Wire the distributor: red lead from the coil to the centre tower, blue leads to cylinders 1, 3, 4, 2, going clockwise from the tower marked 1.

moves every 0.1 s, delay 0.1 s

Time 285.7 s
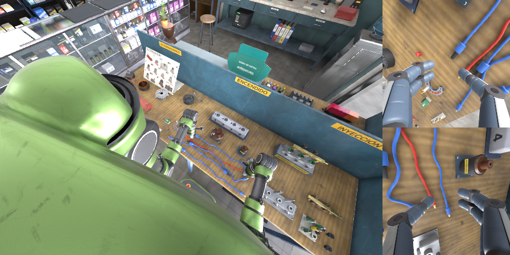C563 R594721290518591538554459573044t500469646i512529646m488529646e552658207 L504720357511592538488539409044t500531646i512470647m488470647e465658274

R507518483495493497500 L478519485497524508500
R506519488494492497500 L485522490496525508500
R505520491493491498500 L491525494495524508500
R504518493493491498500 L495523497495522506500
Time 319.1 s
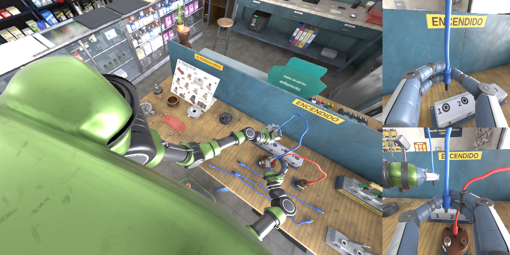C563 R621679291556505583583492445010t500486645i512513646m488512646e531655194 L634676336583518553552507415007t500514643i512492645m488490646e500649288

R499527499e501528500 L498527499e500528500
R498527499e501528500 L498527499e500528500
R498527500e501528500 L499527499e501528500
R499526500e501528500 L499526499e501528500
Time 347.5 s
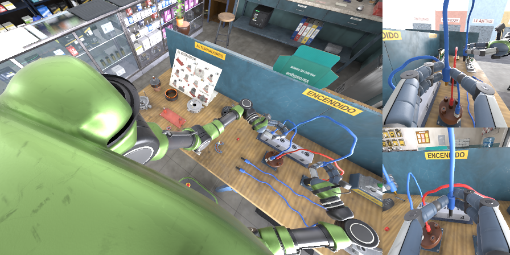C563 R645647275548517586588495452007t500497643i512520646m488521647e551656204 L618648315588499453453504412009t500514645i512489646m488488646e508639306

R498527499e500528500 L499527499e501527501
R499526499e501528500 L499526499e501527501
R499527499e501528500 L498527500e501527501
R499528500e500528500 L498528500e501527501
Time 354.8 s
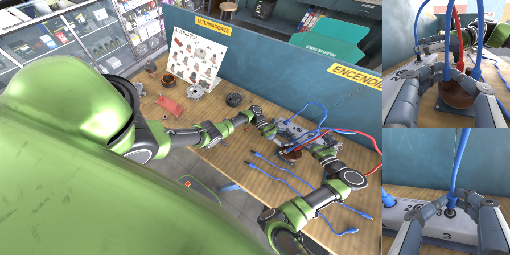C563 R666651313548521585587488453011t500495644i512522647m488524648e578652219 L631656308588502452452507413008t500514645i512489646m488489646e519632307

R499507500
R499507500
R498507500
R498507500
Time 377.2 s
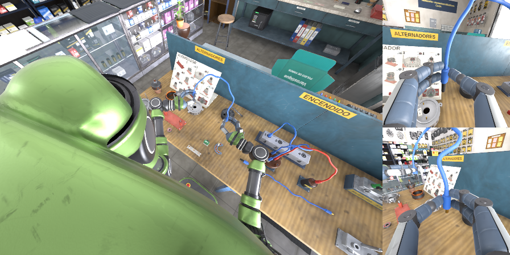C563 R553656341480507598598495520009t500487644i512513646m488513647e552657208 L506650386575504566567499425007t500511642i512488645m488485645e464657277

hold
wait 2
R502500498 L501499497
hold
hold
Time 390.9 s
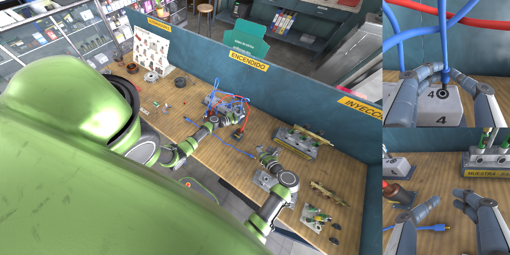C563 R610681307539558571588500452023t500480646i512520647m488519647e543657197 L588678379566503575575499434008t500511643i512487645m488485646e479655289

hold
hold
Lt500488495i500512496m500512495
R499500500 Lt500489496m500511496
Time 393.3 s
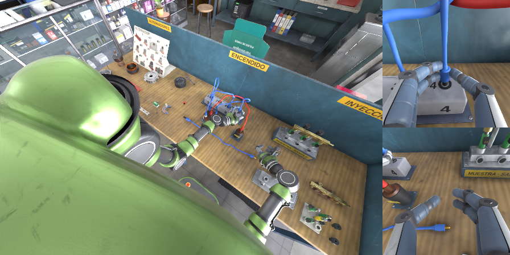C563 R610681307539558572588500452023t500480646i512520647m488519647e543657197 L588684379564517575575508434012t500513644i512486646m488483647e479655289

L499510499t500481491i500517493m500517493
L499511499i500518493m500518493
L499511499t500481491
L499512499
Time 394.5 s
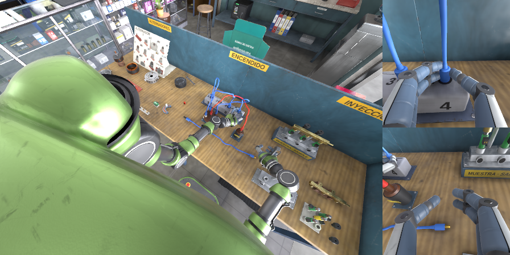C563 R610681308539558572588500452023t500480646i512520647m488519647e544657198 L589689380564515575575509434011t500513644i512486646m488483647e482654291

hold
hold
hold
hold
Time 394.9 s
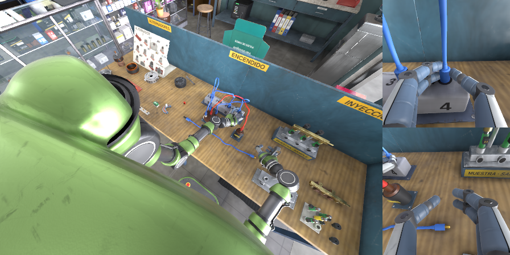C563 R610681307539558572588500452023t500480646i512520647m488519647e544657198 L588688380565515575575509434011t500513644i512486646m488483647e481655290

hold
L500501501
Lt500485493i500514494m500514494
L500500501t500497498i500503498m500504497
L500499500t500510501i500492500m500495500
L496497496t500513501i500490500m500492500
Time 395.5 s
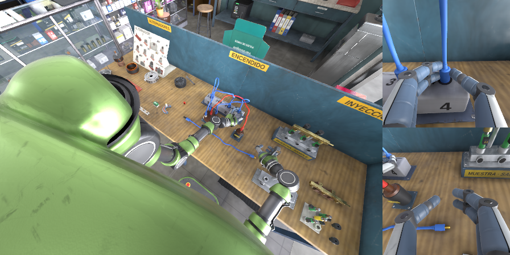C563 R610681307539558572588500452023t500480646i512520647m488519647e544657198 L588688380564515575575509434013t500514644i512485646m488483646e481655290

L491495489499501500500t500514502i500489501m500492501
L482490480498503501500t500508502
L475485472496505501500t500502501i500497500m500498500
L468482464494508503500
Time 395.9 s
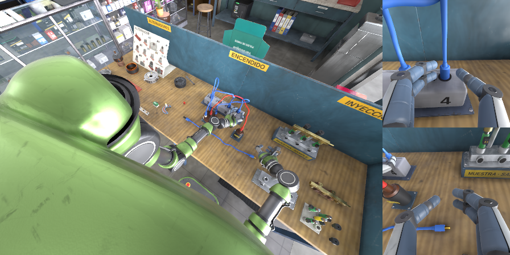C563 R609681307539558571588500452023t500480646i512520647m488519647e543657197 L585687376566517574573508433035t500527646i512475647m488475647e477655287

L464481458491511504500i500501500m500501500
L460480455489513506500
L457481453488515508500
L455481454488515510500
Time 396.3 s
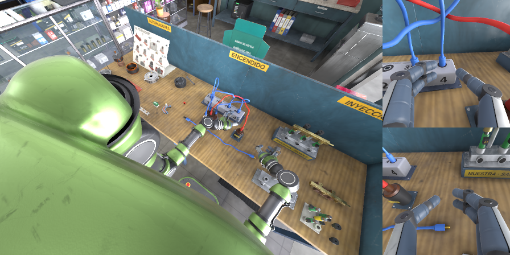C563 R610681307539558572588500452023t500480646i512520647m488519647e543657197 L574681363573527563565504424034t500526646i512475646m488475647e467657277

L452481455488515512500
L448480461488513514500
L444481468488512514500
L446483477490509514500
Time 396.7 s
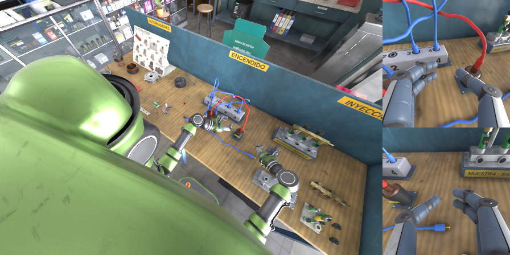C563 R610681307539558572588500452023t500480646i512520647m488519647e543657197 L558675349576544547552502414034t500526646i512476647m488476647e460657267

L453487484492507512500
L468491491495504508500
hold
hold
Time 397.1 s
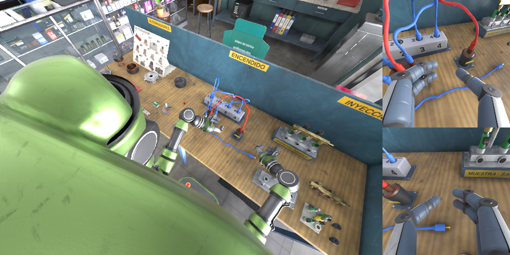C563 R610681307539558572588500452023t500480646i512520647m488519647e544657197 L544672345573557537545500411034t500526646i512476647m488476647e459657263

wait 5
L499499500
hold
hold
hold
hold
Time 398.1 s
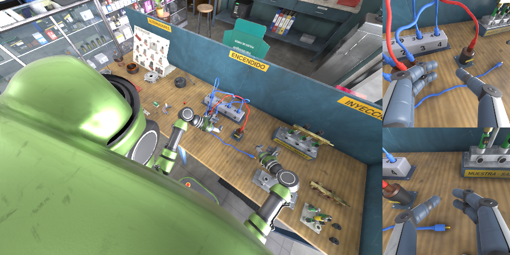C563 R610681307539558571588500452023t500480646i512520647m488519647e543657197 L543671345573558537545500411034t500526646i512476647m488476647e459657263

R500496499e500496500 L499496499e501496501
R500490499e500490500 L499490499e501490501
R500482499e500482500 L499482499e501482501
R499474499e500476500 L499475499e501476502
R499467499e501473501 L500468499e501473502
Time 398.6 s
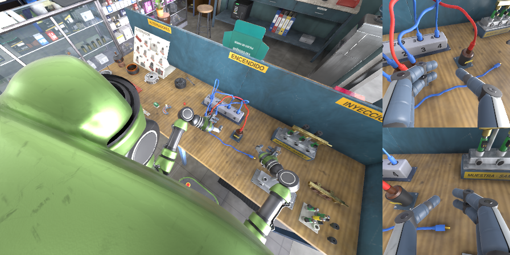C563 R610681307539558572588500452023t500480646i512520647m488519647e543658197 L543671345573558537545500411034t500526646i512476647m488476647e459658263

R499466499e501472501 L500466499e501472503
R499468500e501472501 L500467499e501472502
R499471500e500472500 L499470499e501472502
R499471500e500472500 L499471499e501472501
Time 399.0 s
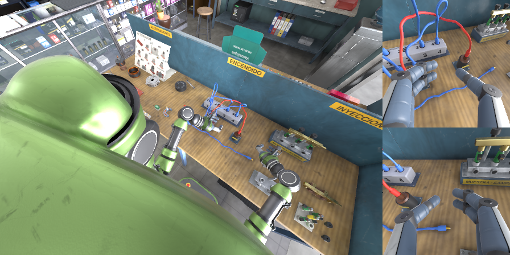C563 R610680307539558571588500452023t500480646i512520647m488519647e544658197 L543670345573558537545500411034t500526646i512476647m488476647e459658263

R500471499e500472500 L499472499e501472501
R500471499e500472500 L499472499e501472501
R500472499e500472500 L499473499e500472501
R499472499e500472500 L499472499e501472501
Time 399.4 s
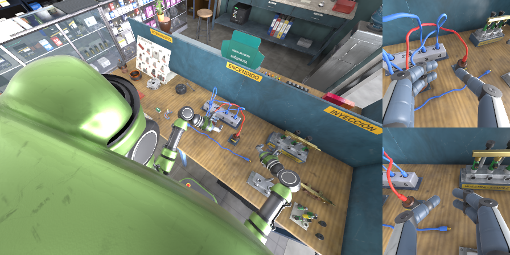C563 R610680307539558571588500452023t500480646i512520647m488519647e544658197 L543670345573558537545500411034t500526646i512476647m488476647e459658263

R499472499e500472500 L500472499e501472501
R499472499e500472500 L500472499e501472501
R499473499e500472500 L500472499e500472501
R499476499e500472500 L499475499e500472500
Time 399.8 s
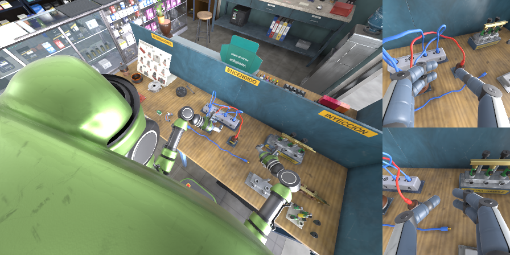C563 R610680307539558571588500452023t500480646i512520647m488519647e544658197 L543670345573558537545500411034t500526646i512476647m488476647e459658263

R499481499e500474500 L499481499e500474500
L499489499
hold
R500498499
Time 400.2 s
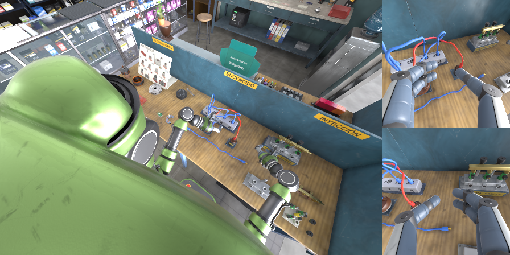C563 R610682307539558571588500452023t500480646i512520647m488519647e543657197 L543672345573558537545500411034t500526646i512476647m488476647e459657263

hold
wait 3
R495503504498497498500t500492500i500507500m500508500 L494505502502502504500t500507500i500492500m500492500
R491508509495493497500t500489500i500511500m500511500 L488512506504503508500
R485513516491488495500i500510500 L480520511506505512500
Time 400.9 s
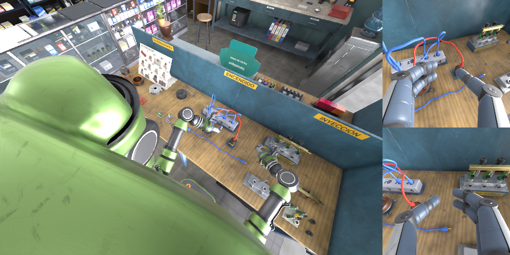C563 R610682307539558571588500452025t500479646i512520647m488520647e544657197 L543672345573558537545501410035t500527646i512475647m488475647e459657263

R481517521488484494500 L475526514508506516500
R479519523486482493500 L472529516508508518500
R479521523485481492500 L471530516508508519500
R480521521485480492500 L471530515508509519500
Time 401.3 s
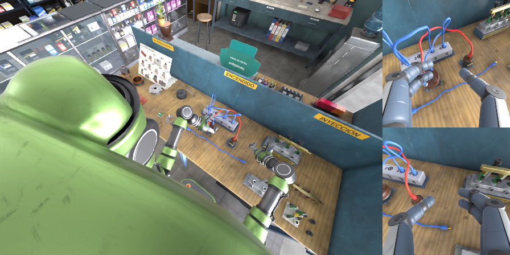C563 R604687313532564570594490467044t500469646i512530647m488530647e549658202 L536679349566565537538514409048t500533646i512468647m488468647e461657266

R482520518486480492500 L472529515508509519500
R485521511486480492500 L472529515507509519500
R488522504486481492500 L473529515506510520500
R492524496485481492500 L473529515506510520500
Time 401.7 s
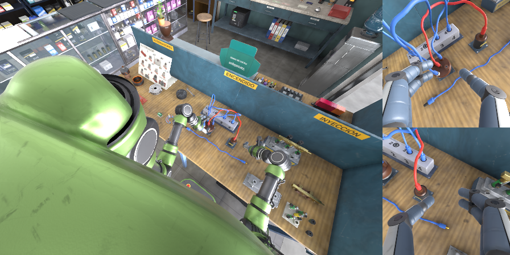C563 R598694320523573565597478490045t500469646i512530647m488530647e554657210 L527690354555574538524529407048t500533646i512468647m488468647e463658269

R495525489485481493500 L474528515505510520500
R499525484485481493500 L474528514505510519500
R500526480485480493500 L474528514504510519500
R501526479486480492500 L474528514504511520500
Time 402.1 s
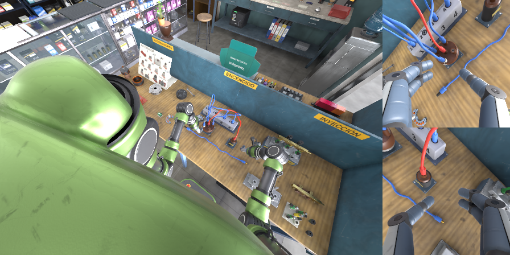C563 R596703317517581556594470515045t500469646i512530647m488530647e558657215 L518699359543582537506538408048t500533646i512468647m488468647e464658274

R501527478486481492500 L474528515503511520500
R501528477485481492500 L474528514502512520500
R502528478485481492500 L475528514502512520500
R501528479485481492500 L475529514501512520500
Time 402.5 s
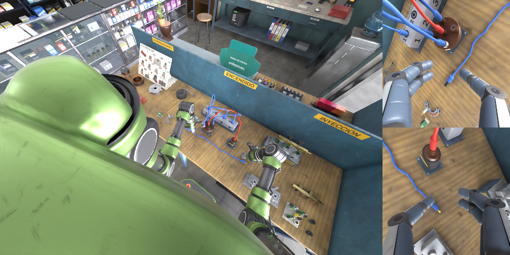C563 R597712311513588546586467540045t500469646i512530647m488530647e559656218 L510709365529589536486541410048t500533646i512468647m488468647e466657279

R501528481485481492500 L477529514501512520500
R500528484486481492500 L480530512500513521500
R501527488486481492500 L483530509499514521500
R500526492486481492500 L488530506498515521500
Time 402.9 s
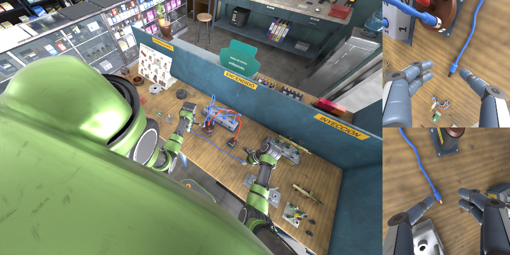C563 R597721304512593534572469562045t500469646i512530647m488530647e560655221 L502719369514593534466537414048t500533646i512468647m488468647e469657285

R500525495486482492500 L493528504497515520500
R499521498488485493500 L496525502497513517500
R499517499491488495500 L499520501497511514500
R499511499 L499513500498507509500
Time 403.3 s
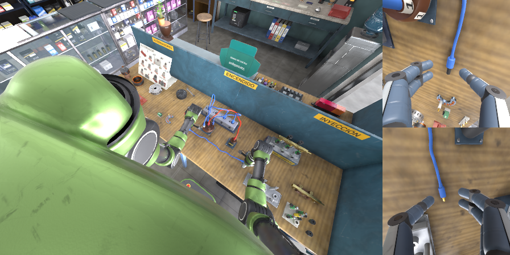C563 R597729302514597522555474579045t500469646i512530647m488530647e562654227 L499728371499595531445525420048t500533646i512468647m488468647e473655291

R500505498497496498500
hold
L500499498
R500499499500500500500
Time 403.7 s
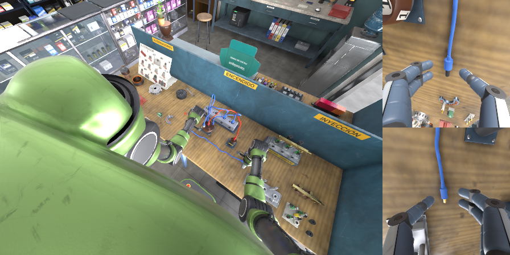C563 R597732302515597518549477584045t500469646i512530647m488530647e562653230 L498732371493595529438519423048t500533646i512468647m488468647e474655293

hold
hold
R501511501495500504500t500505500i500495500m500496500 L499509502496499501500t500495500i500504500m500505500
R503520502490500507500t500506500m500495500 L498519504492498502500i500505500
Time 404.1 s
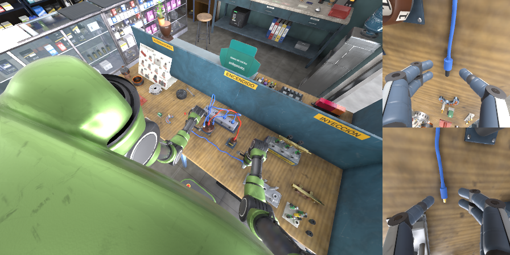C563 R597732302515597518549477584045t500469646i512530647m488530647e562653230 L499732371493595529438519423048t500533646i512468647m488468647e475655294

R504526503488501509500i500495500m500495500 L498525505489498502500t500494500i500505500m500505500
R504525503488501508500t500506500i500495500m500495500 L498525505490498501500t500494500i500505500m500506500
R502520501491501506500i500495500m500495500 L498519504493499501500i500505500m500505500
R500513499494500504500t500503499i500498500m500499500 L498513501495499500500t500498500i500501500m500501500
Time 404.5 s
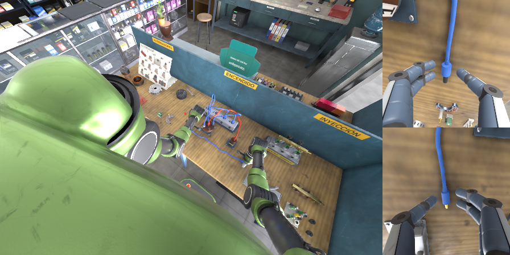C563 R598740303507599507551490585033t500475646i512525647m488525647e569647242 L498738373490597520440510421037t500527646i512473647m488473647e479651303

R499506497t500508498i500494499m500495499 Lt500494498i500504499m500504499
Rt500512496i500492498m500492498 Lt500499500i500502500m500502500
Rt500510497 L500501499500500500500
Rt500496502i500501501m500500501 Lt500502501
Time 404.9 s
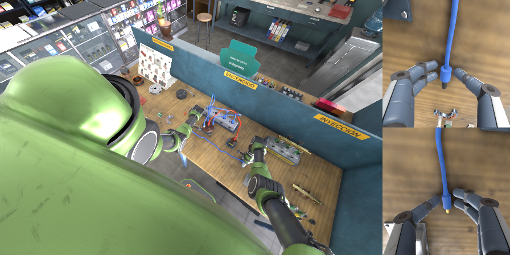C563 R598742303504600501551497586021t500482644i512519646m488520646e573643250 L498742373490598516440507420028t500522645i512476646m488477646e480649307

Rt500491503i500504501
Rt500489504i500506502m500504502 Lt500502501
Rt500492503i500502502m500499501 Lt500500501i500501500m500502500
Rt500496502i500497501m500495500 Lt500496500i500505500m500505500
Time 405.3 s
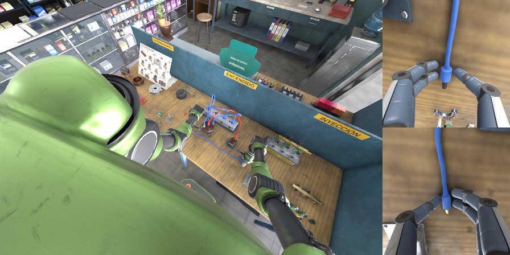C563 R598742303504600502551496586019t500484644i512519646m488519647e573642250 L498742373490598515440506420029t500523645i512477647m488478647e480649308

Ri500495500 Lt500495500m500505500
Ri500494500m500494500 Lt500495500i500505500m500505500
Ri500494500m500494500 Lt500495500i500505500m500505500
Ri500494500m500495500 Lt500495500i500505500m500505500
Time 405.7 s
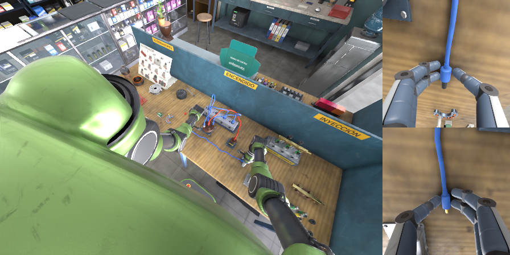C563 R599742303504600502551496586017t500483645i512517647m488515647e573642250 L498742373490598515440506420021t500520645i512481647m488482647e481649308

Ri500494500m500499500 Lt500495500i500505500m500501500
Ri500493499 Lt500501500i500505500
Ri500494499 Lt500501500i500505500
Ri500496499m500500499 Lt500493497i500504498m500507497
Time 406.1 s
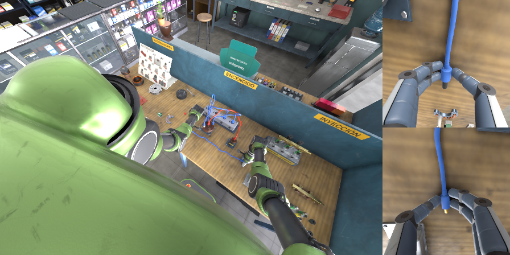C563 R599742303504600502551496586014t500482645i512512647m488513647e573642250 L498742373490598515440506420016t500518646i512485647m488483647e481649308

Rt500505498i500495498m500493497 Lt500483493i500510495m500514495
Rt500514495i500489495m500486495 Lt500475488i500515492m500519492
Rt500521490i500483492m500481492 Lt500477489i500516493
Rt500521490i500483492 Lt500483493i500513495m500515494
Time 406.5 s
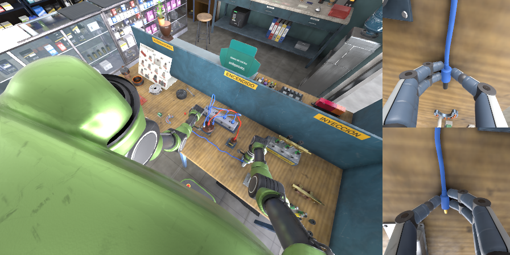C563 R598742303504600502551497586011t500483644i512510646m488511646e573642250 L498742373490598516440507420011t500515644i512487646m488486646e480649308

R499503497t500520491 L500500499t500487495i500510496m500513495
R499503497 L500501499
R499504497 Li500511496
L499501498t500485493i500512495m500514494
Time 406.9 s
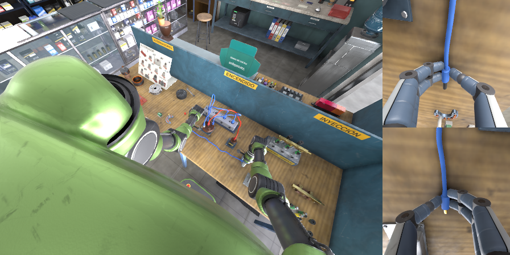C563 R598742303504600502551496586009t500485643i512510646m488511646e573642250 L498742373490598516440507420008t500513644i512488645m488487646e480649308

Lt500483492i500514495m500516494
Lt500481491i500515494m500517493
hold
hold
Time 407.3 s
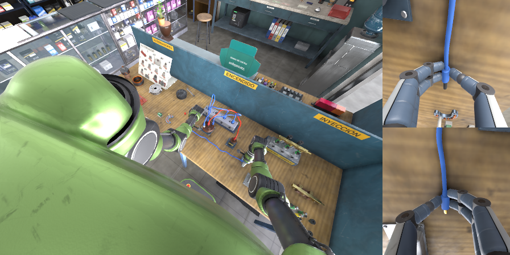C563 R599743303504600502551496586009t500485643i512510646m488511646e573642250 L498742374490598516440507420007t500512643i512489645m488487646e481649308

R498499498502501500500 L500497498502499497500
R497493498505502500500 L501491497505498494500
R496483498511504500500 L502480496508497489500
R494472499516506499500 L503469495509496485500t500487494i500511496m500512495
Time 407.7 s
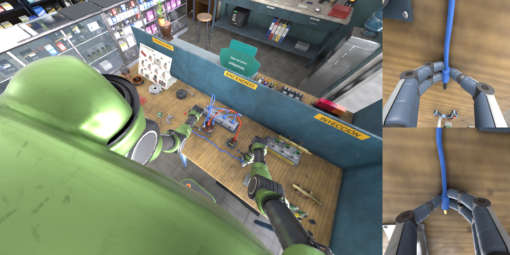C563 R598742303504600504552495585009t500485643i512510646m488511646e572644247 L498742373492598517441510420007t500512643i512489645m488487646e479650305

R491462499520508500500t500513495i500488495m500487494 L503461493509496481500t500488495i500510496
R487458499522509501500t500514495i500487495m500486494 L504456491509495478500
R484457500522510503500t500516493i500485494m500484493 L505456491508493477500t500486494i500512495m500513495
R481459501522510504500t500519491i500483492m500482492 L507456492508491477500t500483492i500514494m500515494
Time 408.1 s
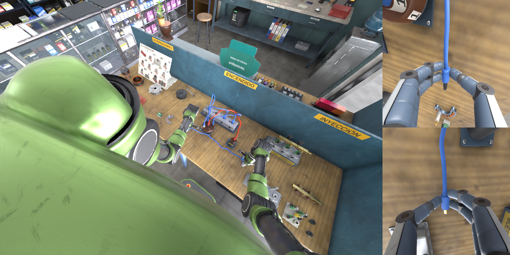C563 R596732304505597522558479579009t500484644i512510646m488511646e564652231 L499731372510596527448528419007t500513644i512489646m488487646e472655292

R478461503521511506500 L508458492507490477500t500481491i500515494m500517493
R475463503520510508500i500484492m500483492 L508459491506489477500
R473464503520511509500 L507459490505489477500
R471464502520511510500 L507459489504489477500i500515493
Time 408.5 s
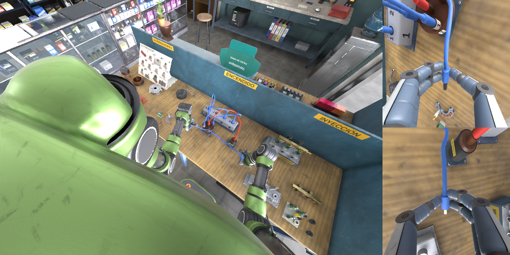C563 R589720306505590543568465565009t500485643i512509646m488510646e557656217 L502717370530588536466545417007t500512644i512489646m488488646e466657281

R470464502521511510500 L507459489503490477500
R470464502521511510500 L508459490502490477500
R470465502522511511500 L509459490502491477500
R471465503522511511500 L509460491501491477500
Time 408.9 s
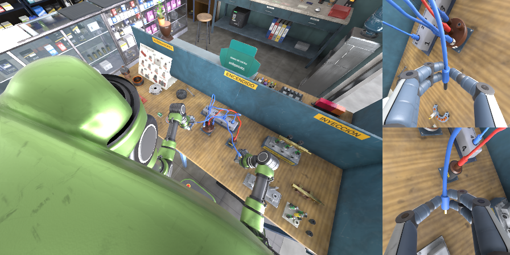C563 R580708307503579562579460547009t500485643i512509646m488510646e551658206 L505704367546577543489553416007t500512644i512489646m488488646e464658273

R471466504522511511500 L509460491500492477500
R472467506521511510500 L511461493500494478500
R473470510521511510500 L514463496499495478500
R476472515521511510500 L518466501498497478500
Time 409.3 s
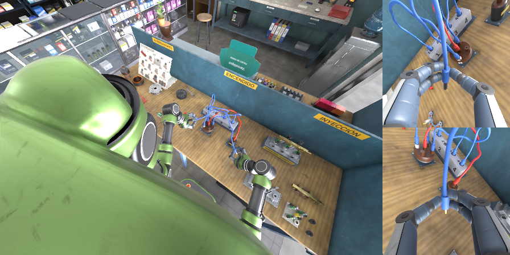C563 R571697310503562578588461527009t500485643i512509646m488510646e545657194 L508691365560564548510553416007t500512644i512489646m488488646e463657268

R479476522522511511500 L523469507496499478500
R482479528522511511500 L528472513494502478500
R484482534522512511500 L533474518493504478500
R485483537521512510500 L536475522491505478500
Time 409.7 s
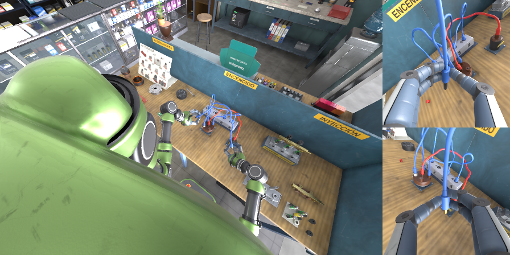C563 R564688317508543590594467507008t500485643i512509646m488510646e544656188 L516680366572550547524545414007t500512644i512489646m488488646e464658270

R486484540521512510500 L538476523490506479500
R486484541521511510500 L539476524488506479500
R486485541521511510500 L539477523487507479500
R487486539520510509500 L537477523486507480500
